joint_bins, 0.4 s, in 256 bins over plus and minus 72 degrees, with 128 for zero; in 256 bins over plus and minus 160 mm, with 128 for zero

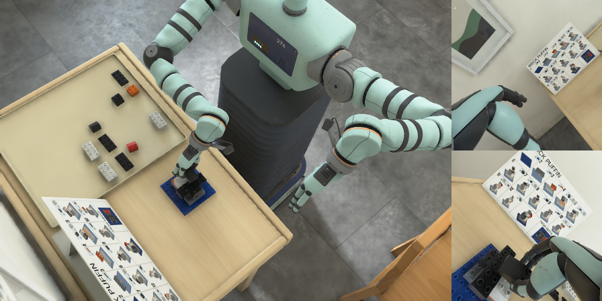R joints 69 14 -65 94 69 -120 126, 468 64 969, 0 -1 -100, 100 -7 0, 27, tips 13 18 104, 18 57 105, 3 58 105. L joints 21 112 14 108 132 -93 56, 399 396 1288, 0 0 -100, -100 0 0, 81, tips 13 10 103, 18 -89 104, 3 -90 105. Torso joints 309. Base. Camera 876 514 2324, -36 -28 -89, -72 69 7

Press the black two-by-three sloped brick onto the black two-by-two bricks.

130 120 125 115 121 137 124 38 128 128 128 128 128 128 128 128 128 128 128 128 128 128 128 128 255 128 128 128 128 128 128 128 128 128 128 128 128 128
